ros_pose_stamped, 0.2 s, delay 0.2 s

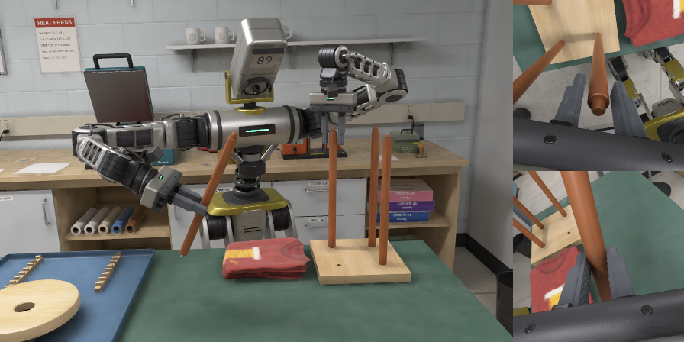R 527 -253 230, 33 83 -44, 88 -44 -18, 19. L 405 117 326, 0 0 -100, -65 -76 0, 29. Base. Camera 1479 -404 553, -93 27 -25, 29 96 -3
right_pose: {position: {x: 0.5271, y: -0.2528, z: 0.2297}, orientation: {x: -0.746, y: -0.406, z: -0.405, w: 0.339}}
right_gripper: {position: 0.0189}
left_pose: {position: {x: 0.4052, y: 0.1168, z: 0.3264}, orientation: {x: -0.937, y: 0.349, z: 0.001, w: 0.000}}
left_gripper: {position: 0.0291}
base: {forward: 0.0000, left: 0.0000, turn_left: 0.000}

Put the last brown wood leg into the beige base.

right_pose: {position: {x: 0.5087, y: -0.1592, z: 0.2450}, orientation: {x: -0.591, y: -0.471, z: -0.487, w: 0.438}}
right_gripper: {position: 0.0000}
left_pose: {position: {x: 0.4053, y: 0.1168, z: 0.3263}, orientation: {x: -0.938, y: 0.348, z: 0.001, w: 0.000}}
